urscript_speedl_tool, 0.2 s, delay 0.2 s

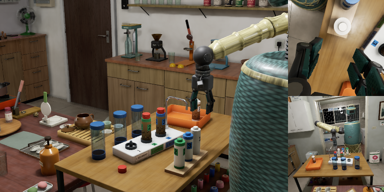R 248 515 1486, 1 100 0, -84 0 55, 61. Base. Camera 1616, 0 29 96, 100 1 0

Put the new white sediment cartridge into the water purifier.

speedl(in_tool([0.046, -0.002, 0.060, 0.00, 0.00, 0.00]), a=5)
rq_move(116)
set_base([0.000, 0.000, 0.00])
